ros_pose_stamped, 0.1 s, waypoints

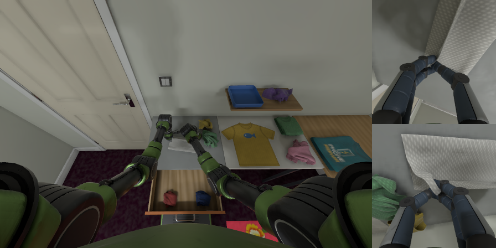R 563 -62 847, 18 8 -98, 1 100 9, 0, tips 0 2 142, 12 2 146, -12 -3 144. L 593 122 848, 28 -4 -96, -96 -8 -27, 0, tips 0 2 145, 12 -4 148, -12 -2 146. Base. Head 0 55. Camera 108 0 1738, 57 0 -82, 0 -100 0
right_pose: {position: {x: 0.5628, y: -0.0615, z: 0.8475}, orientation: {x: 0.007, y: 0.995, z: 0.043, w: 0.091}}
right_gripper: {position: 0.0000}
right_thumb: {thumb_x: 0.0000, thumb_y: 0.0022, thumb_z: 0.1424}
right_index: {index_x: 0.0115, index_y: 0.0019, index_z: 0.1463}
right_middle: {middle_x: -0.0115, middle_y: -0.0033, middle_z: 0.1437}
left_pose: {position: {x: 0.5930, y: 0.1216, z: 0.8481}, orientation: {x: -0.725, y: 0.674, z: -0.115, w: 0.081}}
left_gripper: {position: 0.0000}
left_thumb: {thumb_x: 0.0000, thumb_y: 0.0021, thumb_z: 0.1450}
left_index: {index_x: 0.0115, index_y: -0.0037, index_z: 0.1480}
left_middle: {middle_x: -0.0115, middle_y: -0.0016, middle_z: 0.1457}
base: {forward: 0.0000, left: 0.0000, turn_left: 0.000}
head: {pan: -0.001, tilt: 0.959}

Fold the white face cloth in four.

right_pose: {position: {x: 0.5663, y: -0.0627, z: 0.8444}, orientation: {x: 0.014, y: 0.995, z: 0.044, w: 0.091}}
right_thumb: {thumb_x: 0.0000, thumb_y: 0.0250, thumb_z: 0.1257}
right_index: {index_x: 0.0115, index_y: -0.0217, index_z: 0.1323}
right_middle: {middle_x: -0.0115, middle_y: -0.0213, middle_z: 0.1324}
left_pose: {position: {x: 0.5963, y: 0.1215, z: 0.8445}, orientation: {x: -0.726, y: 0.674, z: -0.113, w: 0.079}}
left_thumb: {thumb_x: 0.0000, thumb_y: -0.0279, thumb_z: 0.1237}
left_index: {index_x: 0.0115, index_y: 0.0239, index_z: 0.1313}
left_middle: {middle_x: -0.0115, middle_y: 0.0199, middle_z: 0.1329}
base: {forward: -0.0005, left: 0.0000, turn_left: 0.000}
head: {pan: -0.007, tilt: 0.961}
